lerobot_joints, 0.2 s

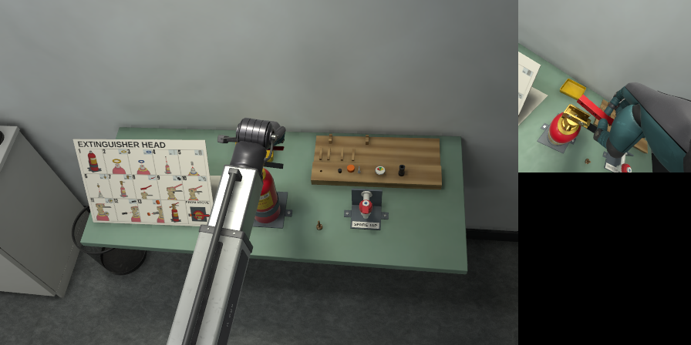R joints -3 96 124 5 -64 -2, 740 67 348, -9 6 -99, 99 9 -8, 0, tips 19 37 104, 19 58 104, 7 33 70, -8 29 64, -17 31 57. Torso joints 707. Base. Camera -26 -353 1557, 48 28 -83, 29 -94 -15
{"j1.pos": -2.7, "j2.pos": 96.4, "j3.pos": 124.0, "j4.pos": 5.2, "j5.pos": -64.4, "j6.pos": -1.8, "grip.pos": 0, "thumb_x.pos": 19.3, "thumb_y.pos": 36.5, "thumb_z.pos": 104.1, "index_x.pos": 19.0, "index_y.pos": 57.7, "index_z.pos": 103.6, "middle_x.pos": 6.6, "middle_y.pos": 32.5, "middle_z.pos": 69.7, "ring_x.pos": -7.7, "ring_y.pos": 29.0, "ring_z.pos": 63.9, "little_x.pos": -17.0, "little_y.pos": 31.2, "little_z.pos": 56.5, "t1.pos": 707.5, "forward.pos": 0.0, "left.pos": 0.0, "turn_left.pos": 0.0}

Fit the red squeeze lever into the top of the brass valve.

{"j1.pos": -3.6, "j2.pos": 94.9, "j3.pos": 123.8, "j4.pos": 6.2, "j5.pos": -61.4, "j6.pos": -10.5, "grip.pos": 0, "thumb_x.pos": 20.2, "thumb_y.pos": 48.5, "thumb_z.pos": 97.0, "index_x.pos": 20.9, "index_y.pos": 47.5, "index_z.pos": 97.4, "middle_x.pos": 6.6, "middle_y.pos": 32.6, "middle_z.pos": 69.6, "ring_x.pos": -7.9, "ring_y.pos": 29.3, "ring_z.pos": 62.6, "little_x.pos": -16.5, "little_y.pos": 31.2, "little_z.pos": 57.3, "t1.pos": 707.5, "forward.pos": 0.1, "left.pos": 0.0, "turn_left.pos": 0.0}
